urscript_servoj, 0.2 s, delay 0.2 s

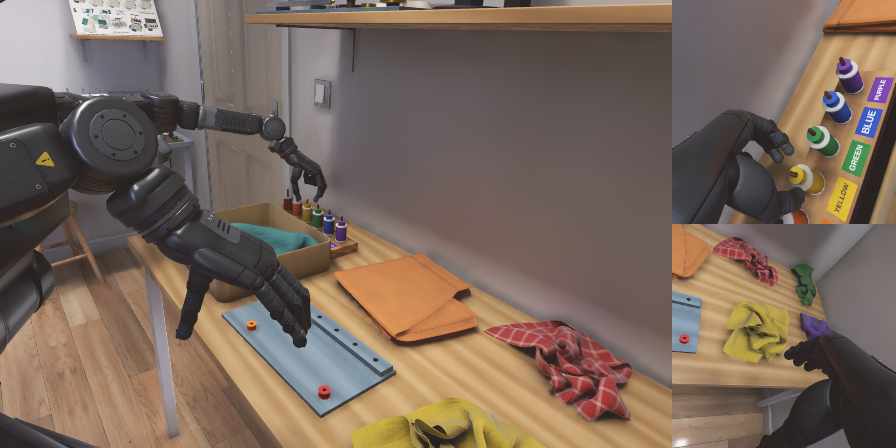R joints 119 80 -101 126 75 -73 48, 421 -326 271, 0 0 -100, 100 0 0, 96, tips 15 -12 123, 21 106 124, 4 106 125, -13 107 122, -28 104 102. L joints 83 67 -91 59 106 -44 -24, 561 551 110, 0 0 -100, -99 14 0, 36, tips 15 -21 125, 24 -72 125, 7 -72 125, -10 -39 62, -22 -40 57. Torso joints 270. Base. Camera 456 -741 559, 14 91 -38, 99 -14 3
servoj([2.0702, 1.4035, -1.7637, 2.2002, 1.3031, -1.2770, 0.8405]) # right
rq_move(0) # right
set_thumb([0.015, -0.012, 0.123]) # right
set_index([0.021, 0.106, 0.124]) # right
set_middle([0.004, 0.106, 0.125]) # right
set_ring([-0.013, 0.107, 0.122]) # right
set_little([-0.028, 0.104, 0.102]) # right
servoj([1.4500, 1.1779, -1.5833, 1.0355, 1.8553, -0.7731, -0.4143]) # left
rq_move(160) # left
set_thumb([0.015, -0.021, 0.125]) # left
set_index([0.024, -0.072, 0.125]) # left
set_middle([0.007, -0.072, 0.125]) # left
set_ring([-0.010, -0.039, 0.062]) # left
set_little([-0.022, -0.040, 0.057]) # left
set_torso([0.270])
set_base([0.000, 0.000, 0.0000])

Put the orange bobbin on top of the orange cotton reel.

servoj([1.5770, 1.2768, -1.6107, 1.3674, 1.6179, -0.8337, -0.0663]) # left
rq_move(159) # left
set_thumb([0.015, -0.021, 0.124]) # left
set_index([0.023, -0.072, 0.125]) # left
set_middle([0.007, -0.073, 0.125]) # left
set_ring([-0.010, -0.039, 0.065]) # left
set_little([-0.021, -0.040, 0.059]) # left
set_base([0.000, 0.000, 0.0001])
